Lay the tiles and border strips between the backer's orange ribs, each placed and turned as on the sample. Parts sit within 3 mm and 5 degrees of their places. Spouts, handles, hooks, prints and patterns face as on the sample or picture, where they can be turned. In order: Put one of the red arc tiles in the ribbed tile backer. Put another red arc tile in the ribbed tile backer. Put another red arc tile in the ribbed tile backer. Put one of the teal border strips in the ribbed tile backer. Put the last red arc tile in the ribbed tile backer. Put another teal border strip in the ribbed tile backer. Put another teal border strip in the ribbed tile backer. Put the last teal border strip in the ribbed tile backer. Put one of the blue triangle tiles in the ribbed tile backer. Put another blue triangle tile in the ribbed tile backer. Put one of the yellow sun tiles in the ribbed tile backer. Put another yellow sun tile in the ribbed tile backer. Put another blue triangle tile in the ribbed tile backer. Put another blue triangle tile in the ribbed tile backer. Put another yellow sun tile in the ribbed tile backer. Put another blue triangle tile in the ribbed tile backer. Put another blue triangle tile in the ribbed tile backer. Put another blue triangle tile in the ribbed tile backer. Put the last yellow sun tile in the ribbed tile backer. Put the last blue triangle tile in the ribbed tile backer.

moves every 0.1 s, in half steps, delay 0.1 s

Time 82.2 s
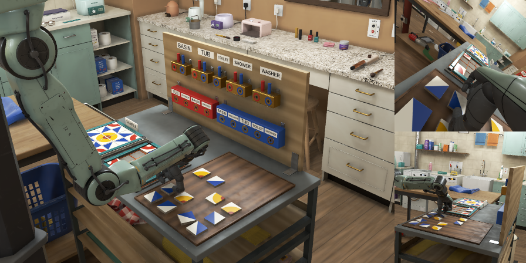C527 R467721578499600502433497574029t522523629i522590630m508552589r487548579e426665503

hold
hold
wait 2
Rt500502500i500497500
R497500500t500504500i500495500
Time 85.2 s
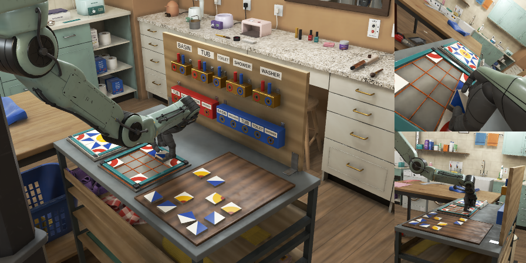C527 R459719631496600498432498574025t523526629i522586631m508554576r486551567e440644542

hold
hold
R500500500
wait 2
R499510498504500495500
R500518497507498493500
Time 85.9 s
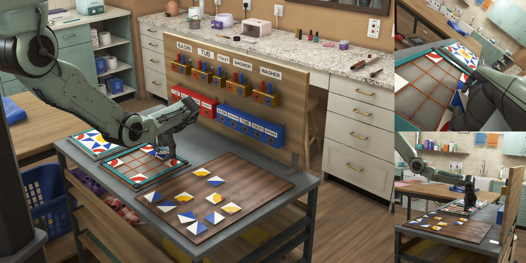C527 R459719631496600499432498574025t523526629i522586631m508554576r486551567e441644542

R499516498
R500506500
hold
hold
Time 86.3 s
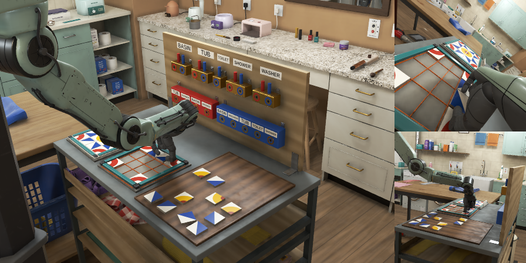C527 R459722631499600502432498573025t523526629i522586631m508554576r486551567e439646540

hold
Rt499507498i501493498
R499498498t500502499i501498499
Rt500499500i500501500
R500498500
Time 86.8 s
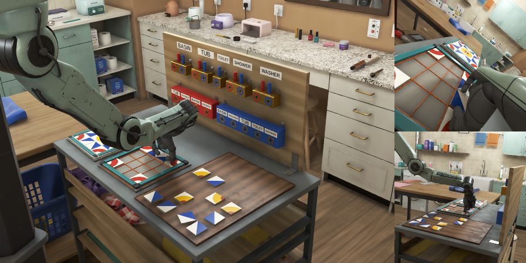C527 R459721630499600502432498573025t522526629i523586631m508554576r486551567e439646540

R500492500t500498500i499501500
R502486499t500498500i500503500m500499504r500499504
R512482489m500498508r500499506
R528480478500502500500i500502500m500498509r501499506
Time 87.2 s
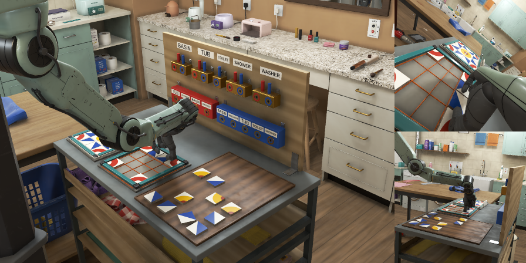C527 R459719630499600502431498573028t523524629i522588631m508553578r486551569e439647539

R548478464m500499508r501499507
R563480451500502500500t499500500m500500506r501499506
R572488442498504501500r500498505
R577496439r500499503
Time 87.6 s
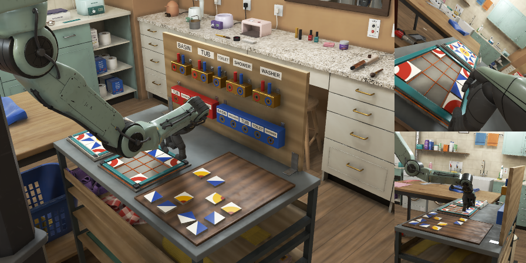C527 R470715621499600502433498574028t522523629i522590631m508552588r487549578e442648534

R577500439500502500500m500501501
R575502440500504500500
R565514447
R557524455497502500500
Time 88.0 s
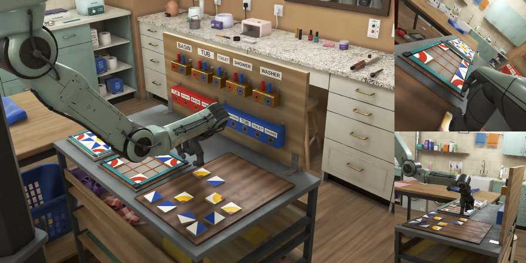C527 R487715608498600503435497576029t522523629i522590631m508553589r487548580e449648528

R540528467
R526524482
R513520491
R502516496
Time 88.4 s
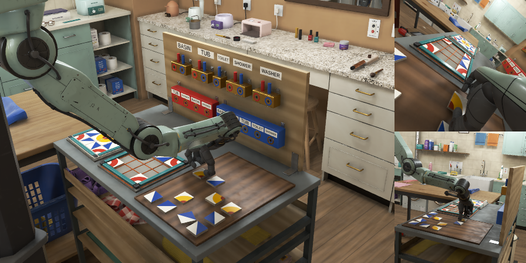C527 R495721602498600502435498576029t522523629i522590631m508553589r487548580e455646527

R500510500
hold
hold
hold
hold
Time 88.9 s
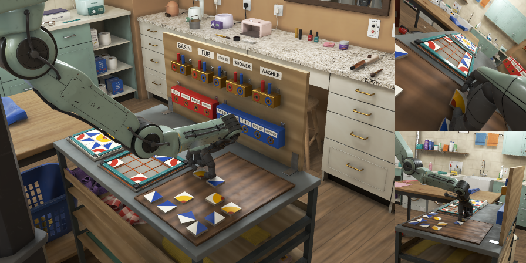C527 R495723601499600501435498576029t522523629i522590631m508553589r487548580e456645527

Rt500502500i500497500
R501500502t500504500i500496500
Ri500496500
Rt501505500i501495500
R500496500t500501499i500498499
R500492500t501504498i501495498m500500498r500500498
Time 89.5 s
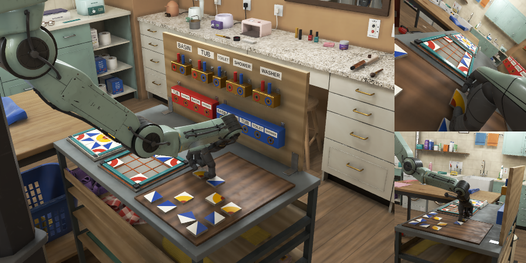C527 R495723602499600501435498576025t522526629i522586631m508553589r487548580e456645528

R500484500t500507497i501492497m500500496r500500496
R496478501t500509498
R483474507i501491497m500500496r500500496
R467474519m500500496r500500497
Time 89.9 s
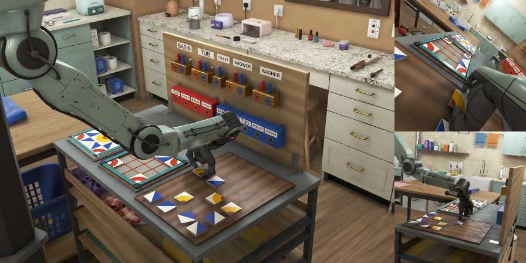C527 R495720602499600501435498576025t522525629i522586631m508553586r487548576e455646527

R443478533t501509497m500500496r500500497
R422484543498498501500m500500496r500500497
R411492548
R409498552500498503500m500500496r500501497
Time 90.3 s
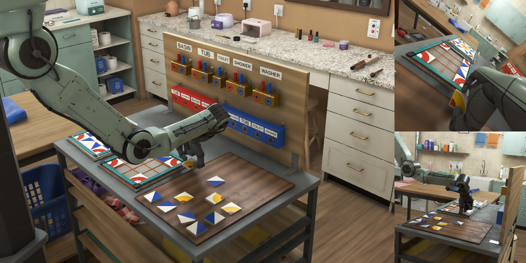C527 R483715608499600501435498576025t522525629i522586631m508553581r487548573e447650527

R406500551
R406500551500498503500t500509497m500500497r500501497
R406500551m500501498r500501498
R410500549
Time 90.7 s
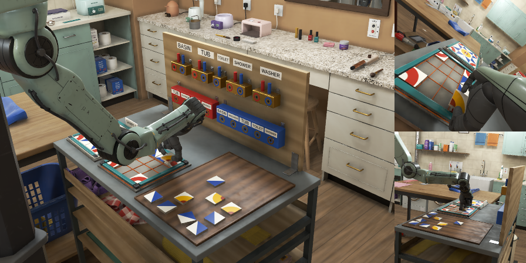C527 R463715620497600500434498575025t522526629i522586631m508553577r487549570e438652531

R419502545501498502500r500502499
R432506538
R451512527
R470516516
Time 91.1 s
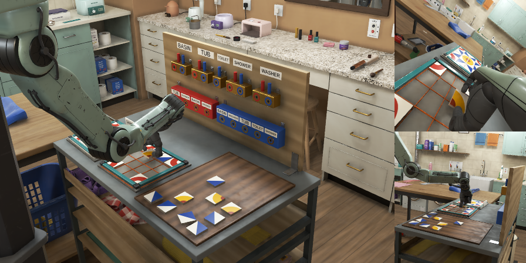C527 R445715629497600499433498574025t522526629i522586631m508554576r487551568e431652535

R486514508
R497508502
R502504499
R502502499
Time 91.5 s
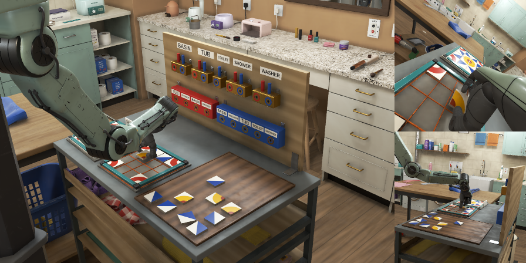C527 R440718632497600500433498574025t522526629i522586631m508554576r487552568e429652536

hold
hold
hold
R501512502495498503500
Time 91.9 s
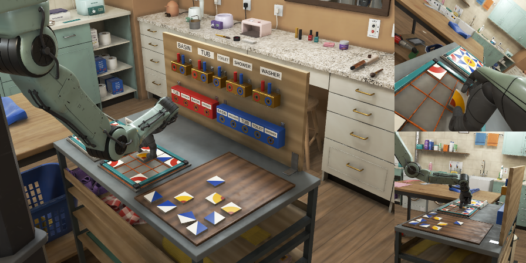C527 R440719632496600500433498574025t522526629i522586631m508554576r487552568e429652536

R501522502493498507500
R503518500495498506500
R502508499
hold
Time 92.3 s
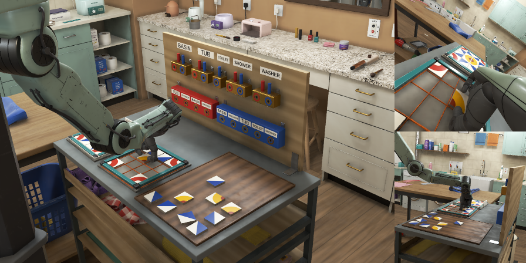C527 R441722632493600496432498573025t522526629i522586631m508554576r487552568e432649540

hold
hold
Rt499507498i501493498
R500498500t500502499i501498499
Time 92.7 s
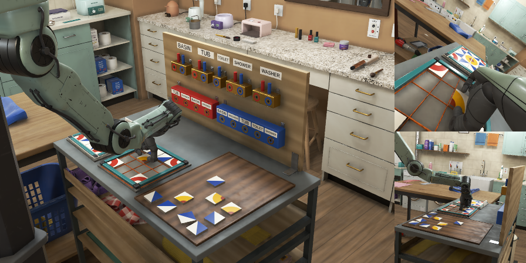C527 R441722632493600496432498573025t522526629i522586631m508554576r487552568e432649540

Rt500499500i500501500
R500496500
R500492500t500498500i499501500
R502488499t500497500i500503500m500499504r500499503
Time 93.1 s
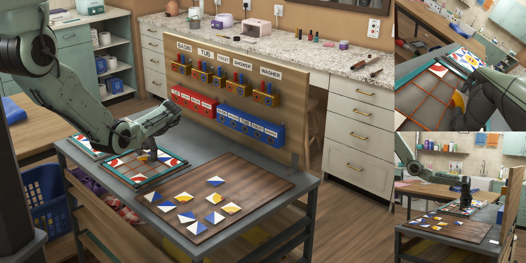C527 R441721632493600496432498573026t522525629i522587631m508554576r487552568e432649540

R507484485t500498500m500500507r500499506
R517478468m500500507r500499506
R529476448502502499500m500500507r500499507
R539476431m500499506r500499506
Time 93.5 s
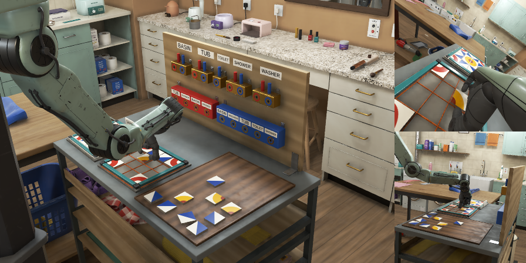C527 R443717627493600497432498573030t522523629i522590631m508554583r487550574e431652536

R546486419500500497500m500499505r500498505
R549496417m500499503
R549502414500500500500t500501500
R550502415502500499500
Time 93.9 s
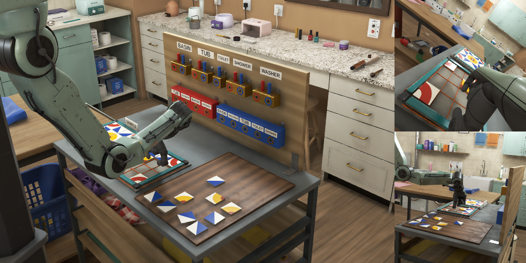C527 R453715610495600498433498574029t522523629i522590631m508552589r487548579e431658523

R549502414500500497500m500500501
R549500414
R549500414500500497500
R549502417
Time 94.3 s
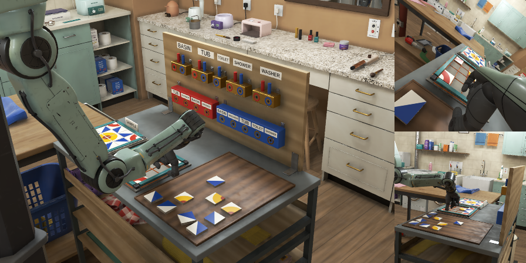C527 R464714591496600500433497574028t522523629i522590631m508552590r487548579e430662512

R550502415500500497500
R549504417
R543514423
R537526435499498498500
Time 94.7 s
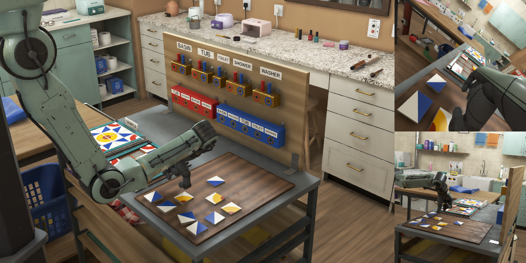C527 R475715573498600502433497574028t522523629i522590631m508552590r487548579e430664504

R527530454
R516526471499500498500
R508522487
R502518496
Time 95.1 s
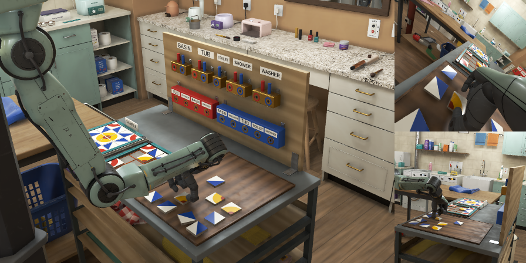C527 R479721564498600502433497574028t522523629i522590631m508552590r487548579e431665500

hold
R500502500
hold
R500502500
hold
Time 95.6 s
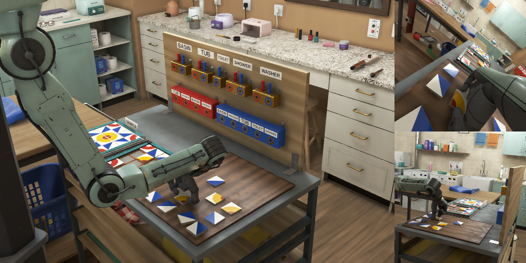C527 R480723563498600502433498574028t522523629i522590631m508552590r487548579e431665500

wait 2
R501498502t500504500i500497500
Rt500506500i500496500
R501500502
Rt500502500
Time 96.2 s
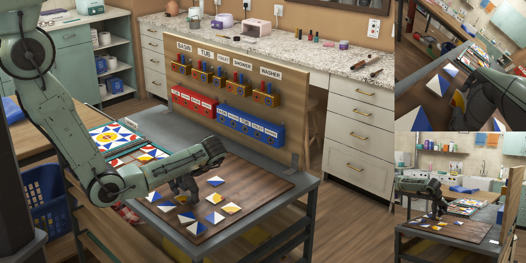C527 R480723564499600502433498574024t522526629i522587631m508552590r487548579e431665500

R500498500t500501499i501496499m500500499
R500492500t500504498i501493497m500500496r500500497
R500484500t500507497i501491496r500500496
R498478501i501492497m500500496
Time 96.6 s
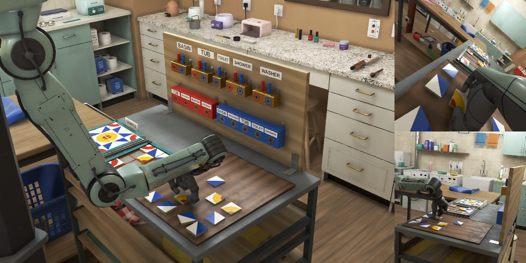C527 R480721564498600502433498574025t522526629i523586631m508552587r487548578e431665500

R496474508500506500500t500510497i501491497m500500496r500500497
R490474517500514500500m500500496r500500497
R484478529500522500500m500500496r500500497
R480484538501530502500m500500496r500500497
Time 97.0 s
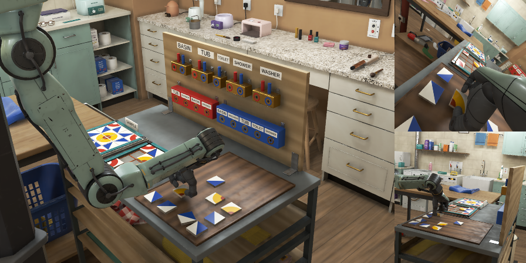C527 R479716566499600502438498579025t522526629i522586630m508552582r487548574e430665500

R477492543501534502500m500500496r500501497
R476496546503534500500
R475500544503536500500t501510497m500501497r500501497
R475500544503536500500
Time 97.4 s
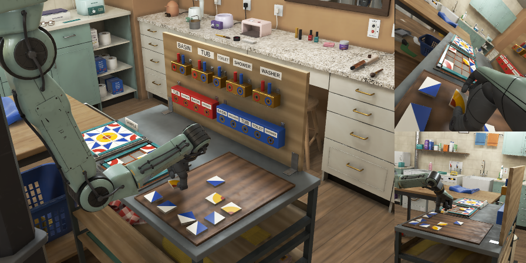C527 R474714576498600502460497592025t522526629i522586630m508552578r487549570e423667498

R473500546500536500500
R475500547500536500500m500501499r499502499
R475500547503536500500
R476500546503536500500
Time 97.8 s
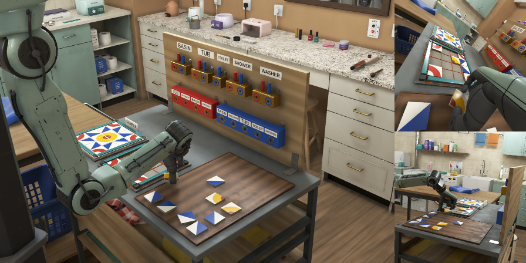C527 R468715586498600502487497599025t522526629i522586630m508554576r486551568e417668497

R476500546503538500500
R475500547500536500500
R475500547500536500500
R475500547503536500500
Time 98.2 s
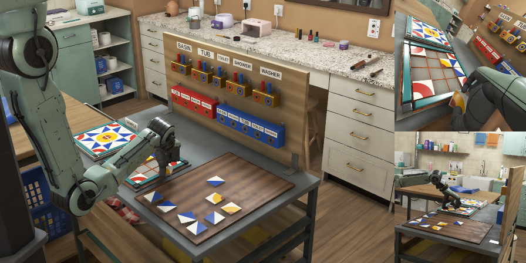C527 R463715597499600503515497599025t522526629i522586630m508554576r486551568e413668496

R473500546503536500500
R475500544501536502500
R476500546501536502500
R475500547501536502500
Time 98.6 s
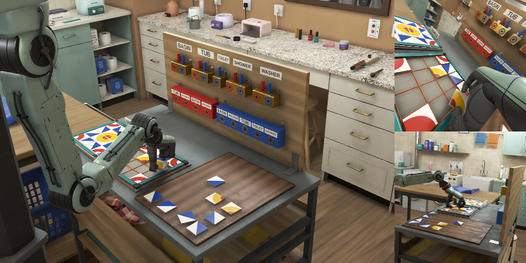C527 R457715607498600504541497591025t522526629i522586630m508554576r486551568e412668498

R475500547500536500500
R476498546500536500500
R477500541501532502500
R481504535501526502500
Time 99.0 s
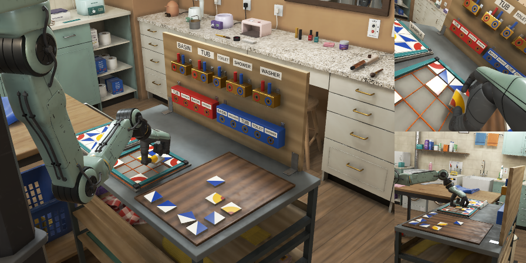C527 R452715617499600504564497576025t522526629i522586630m508554576r486551568e411667506

R487512524500520500500
R492516516500512500500
R495516506
R500508503500502500500
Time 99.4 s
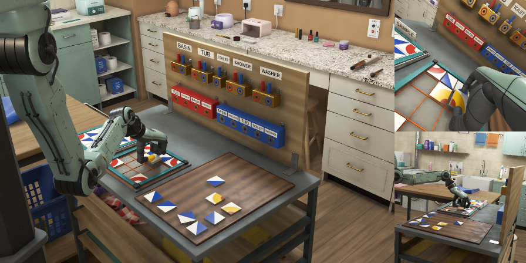C527 R449718622499600504574498568025t523526629i522586630m508554576r486551568e411666512

R502504499
hold
hold
R500500500
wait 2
R500500500
hold
R500502500
